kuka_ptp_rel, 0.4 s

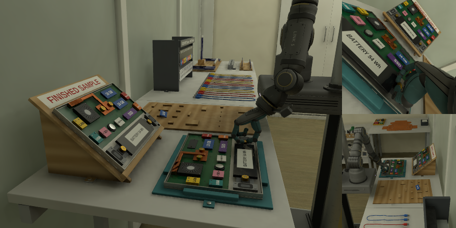R joints -86 42 -7 118 -68 35 144, 226 348 784, 0 0 -100, 100 0 0, 1, tips 12 29 90, 19 46 91, 6 38 58. Torso joints 558. Base. Camera 254 1166 1124, 22 -93 -30, -97 -23 -1

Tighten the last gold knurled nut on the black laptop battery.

PTP_REL {A1 -0.08, A2 -0.12, A3 -0.06, A4 0.20, A5 -0.12, A6 -0.06, A7 0.19}
GRIP(0.0)
SET_thumb({thumb_x 0.2, thumb_y -4.6, thumb_z 0.7})
SET_index({index_x -1.6, index_y 5.5, index_z 2.0})
